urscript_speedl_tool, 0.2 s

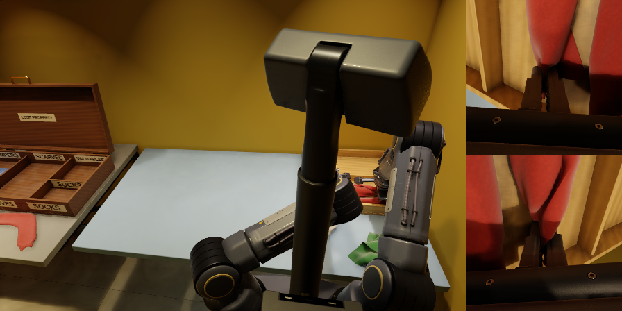R 529 822 904, 26 82 50, 4 -53 85, 4. L 290 823 943, 9 84 54, -15 54 -83, 5. Base. Camera 1634, -4 56 83, 100 7 0

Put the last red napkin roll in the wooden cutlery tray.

speedl(in_tool([0.000, 0.000, 0.000, 0.00, 0.00, 0.00]), a=5) # right
rq_move(215) # right
speedl(in_tool([0.000, 0.000, 0.000, 0.00, 0.00, 0.00]), a=5) # left
rq_move(209) # left
set_base([0.000, 0.000, 0.00])
